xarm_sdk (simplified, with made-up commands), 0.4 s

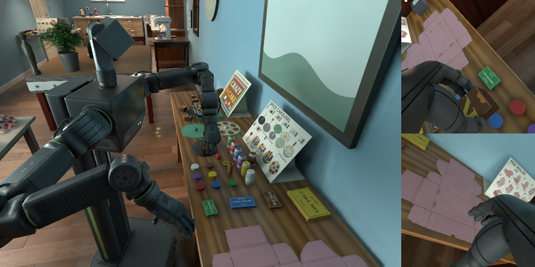R 393 -379 288, 0 0 -100, 100 0 0, 81, tips 13 -10 103, 18 89 104, 3 90 105, -11 90 102, -24 88 86. L 425 43 245, -10 23 -97, -38 89 25, 34, tips 12 -16 104, 20 -62 105, 5 -63 105, -8 -36 47, -18 -35 43. Base. Camera 521 -744 806, -13 84 -53, 99 17 2
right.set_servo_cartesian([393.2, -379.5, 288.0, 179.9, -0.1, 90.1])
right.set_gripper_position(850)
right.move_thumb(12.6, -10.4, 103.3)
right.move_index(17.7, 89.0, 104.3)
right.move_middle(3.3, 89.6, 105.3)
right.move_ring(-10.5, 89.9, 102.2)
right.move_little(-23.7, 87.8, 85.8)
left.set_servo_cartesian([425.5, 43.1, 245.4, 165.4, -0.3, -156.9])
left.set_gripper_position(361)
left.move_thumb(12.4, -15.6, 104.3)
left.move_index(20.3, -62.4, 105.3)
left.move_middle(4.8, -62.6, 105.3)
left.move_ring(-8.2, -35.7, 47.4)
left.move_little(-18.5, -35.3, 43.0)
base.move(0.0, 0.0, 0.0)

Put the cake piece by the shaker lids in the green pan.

right.set_servo_cartesian([392.4, -379.4, 288.3, 179.9, 0.0, 90.1])
right.move_thumb(12.5, -10.3, 103.3)
left.set_servo_cartesian([424.6, 43.1, 245.8, 165.4, -0.3, -156.9])
left.set_gripper_position(206)
left.move_thumb(13.3, -23.6, 103.3)
left.move_index(19.9, -58.0, 104.6)
left.move_middle(4.6, -59.2, 104.6)
left.move_ring(-8.2, -35.8, 47.2)
left.move_little(-18.2, -35.3, 43.0)
base.move(-13.5, 65.1, 0.1)
